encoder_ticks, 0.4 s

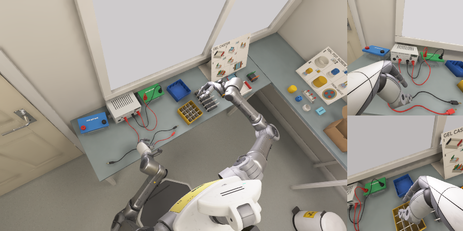R joints 6 66 5 116 76 -74 75, 563 -440 1017, 4 71 -71, 80 -45 -40, 10, tips 16 32 134, 16 69 135, 7 47 80, -11 43 71. L joints 12 16 -53 129 -9 -83 96, 478 -25 898, 14 -63 -76, -94 -33 9, 10, tips 15 -32 134, 16 -69 135, 7 -46 79, -11 -43 71. Torso joints 754. Base. Camera 238 218 2029, 25 -37 -89, -54 -82 18
2120,2799,2109,3369,2908,1204,2900,10,16,32,134,16,69,135,7,47,80,-11,43,71,2185,2230,1442,3519,1943,1101,3136,10,15,-32,134,16,-69,135,7,-46,79,-11,-43,71,754,0,0,2048

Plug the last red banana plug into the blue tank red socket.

2111,2815,2143,3321,2980,1195,2810,9,15,32,134,16,69,135,7,47,80,-11,43,71,2225,2126,1299,3358,1804,1136,3233,10,16,-32,134,16,-68,135,7,-47,79,-11,-43,71,755,0,0,2048
